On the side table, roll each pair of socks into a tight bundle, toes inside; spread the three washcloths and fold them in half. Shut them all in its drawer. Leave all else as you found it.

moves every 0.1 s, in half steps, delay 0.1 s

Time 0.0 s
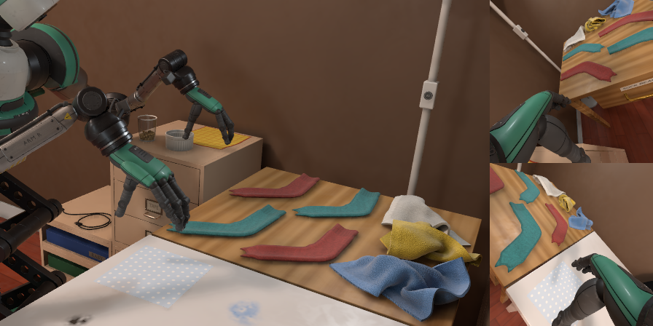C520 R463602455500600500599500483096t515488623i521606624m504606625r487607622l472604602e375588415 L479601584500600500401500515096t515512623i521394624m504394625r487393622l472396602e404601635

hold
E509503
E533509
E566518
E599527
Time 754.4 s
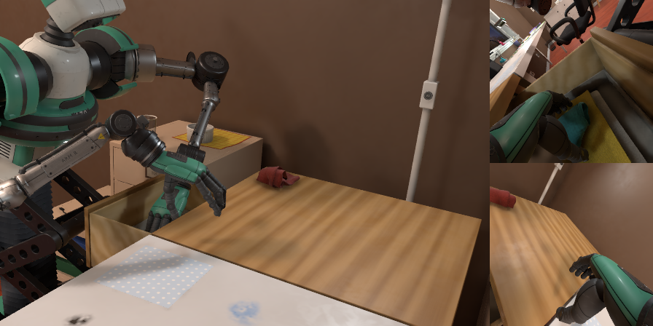C520 R481608478521598501598479503071t515504624i521589625m504590625r488590621l472592608e382600435 L457654531499600496538504592089t515505624i521400626m504402626r487401622l472401605e477564626

L501494504t500505499i500496499m500494499r500495500l500496498
L501492504502500500500m500496500
L500476502
L500460500
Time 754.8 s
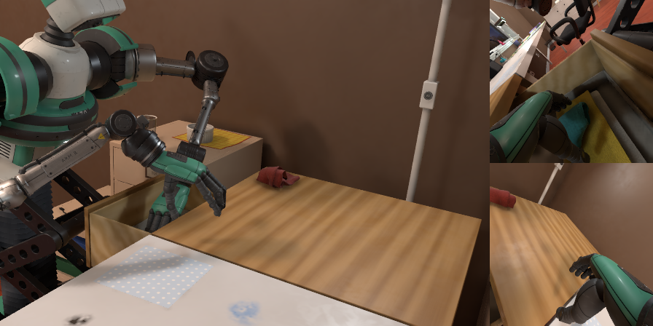C520 R481608478521598501598479503071t515504624i521589625m504590625r488590621l472592608e381600435 L457651532499600497538503592096t515509624i522397625m504396625r487396622l472398603e476563627

L500454500e496474511
L500452500
L500452498
L502452502t500499501i499501501m500501500
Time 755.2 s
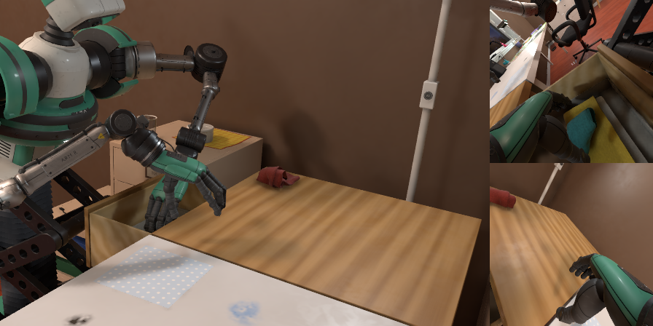C520 R481608478521598501598479503071t515504624i521589625m504590625r488590621l472592608e381600435 L457641532499600497538503592096t515510624i522397625m504396626r487396622l472398603e475558630

R500496500 L509444517496496503500
R500494500t500499500i500501500m500501500r500501500l500501500 L518434529494494503500t500498501i500502501m500502500r500502500l500501501
R498492502 L523432536494494503500
R498492500t500499500i500501500r500502500 L523432536494494503500t500498500i500502500m500502500l500502501e457486561
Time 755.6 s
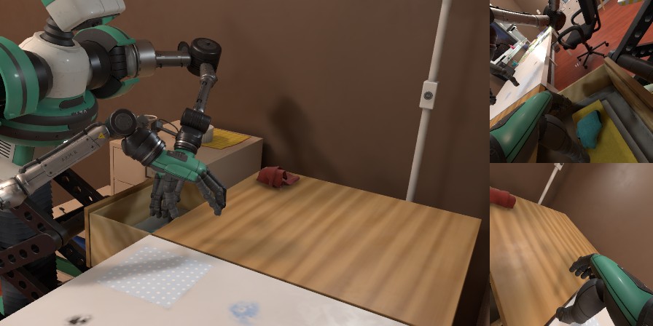C520 R481607478521598501598479503071t515504624i521590625m504590625r488590621l473592608e382599435 L460630536498600494535506593096t515508624i521398625m504398625r487397622l472398604e471555638

R500494500t500499500 L523432536494492503500t500497501m501500500r500501500e454486558
R500494500t500498500i500501500m501501500l500502499 L523432536494492501500t500499500i500500499m500502500l500499500e451490554
R500494500 L525432536494492501500t500498500i500500501m500501500r500502500l500501501
R500492500t500499500m500501500 L523436534494494503500t500493501i500503501m500502500
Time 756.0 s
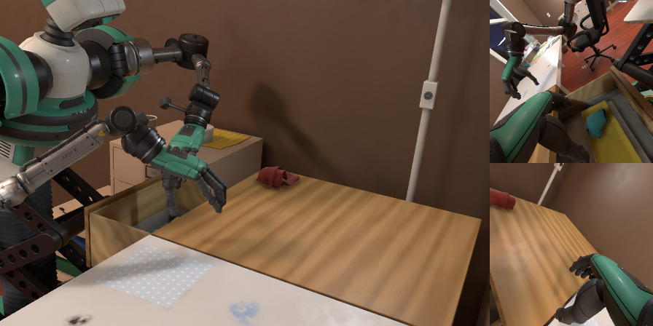C520 R481606478521598501598479503074t515502624i521591625m504591625r488592621l473591608e382599434 L465615544497599489530511595091t515506625i521400625m504399625r487399622l472399604e461553650

L514460522t500499500i500502500m501500500
L505486507t500502500m500501500
Lt500504499i500499499
hold
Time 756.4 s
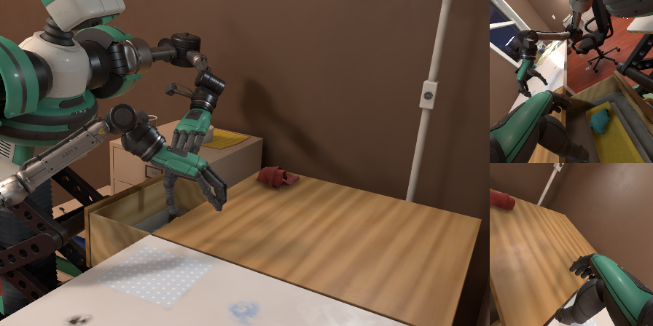C520 R481605478521598501598479503074t515502624i521591625m504591625r488592621l473590609e383599434 L467608548496599487528514595089t515505625i521402625m504400625r487400622l473401605e455553655

Li500499500
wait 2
R500498500
hold
R498498500
hold
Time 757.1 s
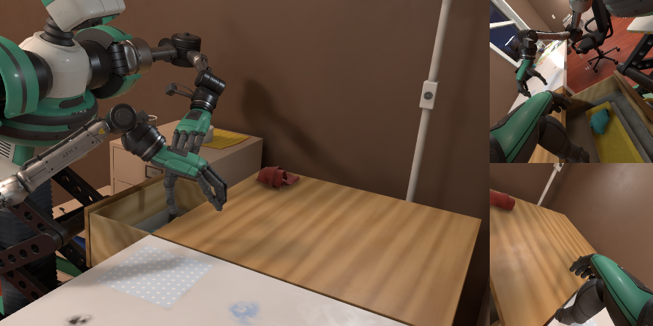C520 R481605478521598501598479503074t515502624i521591625m504591625r488592621l473590609e383599434 L467608548496599487528513595090t515506624i521401625m504401625r487400622l473401605e455553655

hold
R509492517500494500500t500499500i500502500m500502500r500502500l499504498 L515486528498492500500t500498501i500501501r500503500l500501501
R518486531500486502500t500498500i500503500l499505498 L531472557498486500500t500493501i500504501m500501500r500505500l500503502
R520482541498484502500t500498500m500503500r500503500 L536466571496484501500t500495500i500505500m500505500r500503500l500502501
R520484541498484500500t500498500i500502500l499505498 L536466571496484501500t500498499i500503499r500504500l500504502
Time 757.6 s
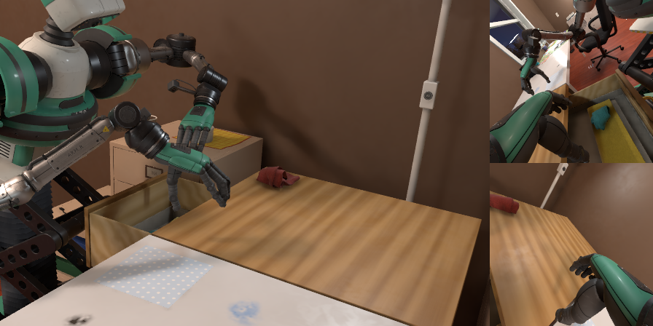C520 R483604481520598502598480508077t515501624i521593625m504593625r488593621l473591608e387599435 L470605553497599486523514596088t515504625i521402626m504401625r487403622l473402606e449554660

R520484539500484500500t500498500i500502500m500502500r500502500l499505498 L537466568498484500500t500499499i500502499m500505500r500504500
R519484537500484502500t500498500m500502500r500502500 L537466566498484500500t500496500i500504500m500505500r500504500l500504502
R521484537500486502500t500498500i500502500m500502500r500502500l500504498 L537468566498484500500t500495500i500505500m500505500r500504500l500503501
R522484539500486500500t500498500i500502500m500502500r500502500 L537468568498484500500i500502500m500501500r500505500l500504502e456520513
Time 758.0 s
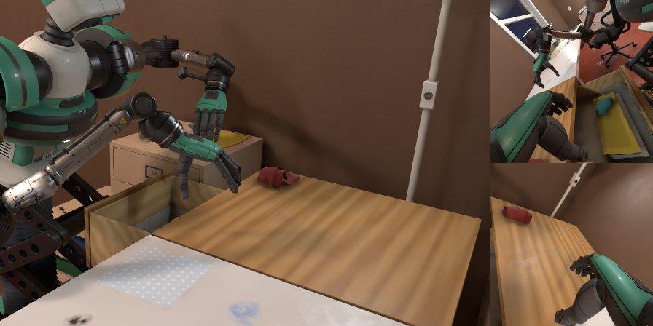C520 R487601489519598504596481519082t515498624i521595625m504595625r488596622l472595607e396600439 L478598568499599483511517598078t515499624i521407625m504407625r487408622l473406608e436558666

R520484539498484500500t500498500i500502500m500502500r500502500l500503499 L537466568498484500500t500491500i500504500m500501500
R520486539498484502500t500498500i499502500m500502500r500502500l499504498 L537466566498484500500t500496500i500504500m500505500r500503500l500505501
R519482537500484502500t500498500m500502500r500502500l499504498 L537466566498484500500t500496500i500505500m500505500r500503500l500503500
R520484541500484502500t500498500i500502500m500502500r500502500l500503499 L535470565498484500500t500498500i500504500m500505500r500504500l499501499
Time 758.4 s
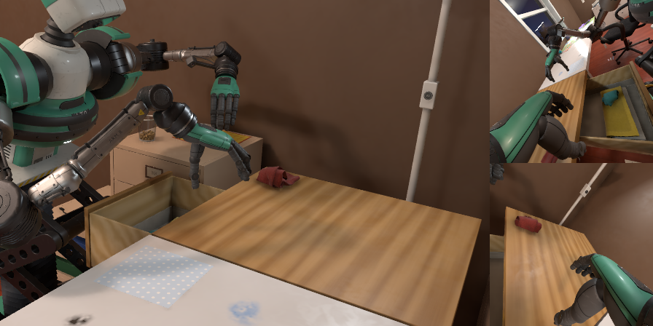C520 R492597498517598505594482530087t515496624i521598625m504598625r488598622l473597606e406599443 L487591583501598481499519598065t515492624i521412625m504411625r487412622l473413610e427561669

R526490550498482500500m500502500r500502500 L530478553498484500500t500498500i500501500m500500499l499499499
R532496559498480502500t500498500i500502500m500502500r500502500l500501499 L526488542498486500500t500493500i500503500m500501500r500503500l499499498
R533496565498478502500r500502500 L523496536500488500500t499500500i500501500l499497498e490510500
R533496567498478502500t501498500i500502500m500502500r500502500l499503499 L521496535500488500500t500496500i500503500m500503500r500502500l499500498
